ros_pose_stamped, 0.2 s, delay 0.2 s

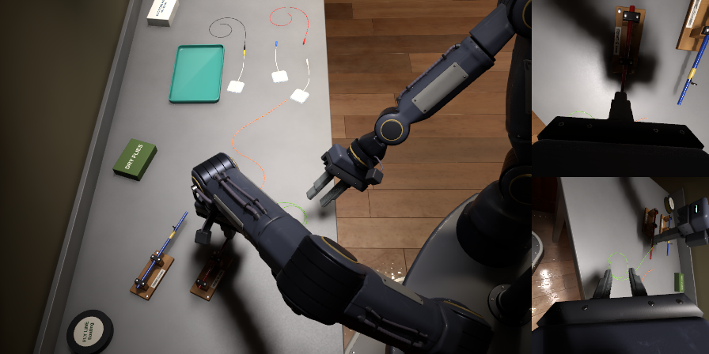R 416 41 76, 36 63 -69, 67 34 66, 30. L 537 211 56, 0 0 -100, 99 15 0, 0. Camera 165 536 1011, 34 -43 -84, -82 -57 -5
right_pose: {position: {x: 0.4164, y: 0.0408, z: 0.0757}, orientation: {x: 0.419, y: 0.818, z: 0.394, w: 0.016}}
right_gripper: {position: 0.0300}
left_pose: {position: {x: 0.5366, y: 0.2107, z: 0.0555}, orientation: {x: 0.651, y: 0.759, z: -0.001, w: 0.000}}
left_gripper: {position: 0.0000}

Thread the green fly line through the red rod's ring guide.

right_pose: {position: {x: 0.4164, y: 0.0406, z: 0.0757}, orientation: {x: 0.419, y: 0.818, z: 0.394, w: 0.016}}
left_pose: {position: {x: 0.5224, y: 0.2425, z: 0.0698}, orientation: {x: 0.623, y: 0.782, z: -0.002, w: 0.000}}
